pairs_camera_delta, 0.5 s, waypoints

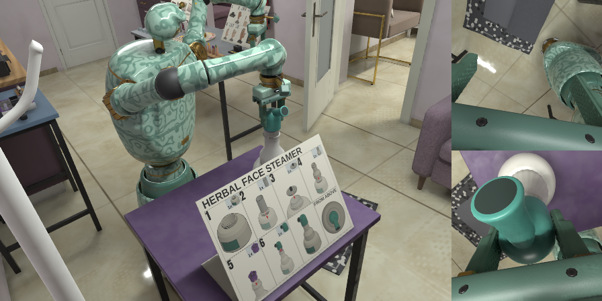R 146 -97 1083, 9 83 55, -85 35 -39, 55. L 152 -469 1594, 10 83 55, -44 53 -72, 110. Base. Camera 792, -10 -83 -55

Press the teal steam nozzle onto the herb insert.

R: position x=-1 y=+5 z=+8 rotation rx=+0.2 ry=+0.2 rz=+0.2 grip=-10 | L: position x=+0 y=+0 z=+0 | base forward=+0 left=+0 turn_left=+0.0
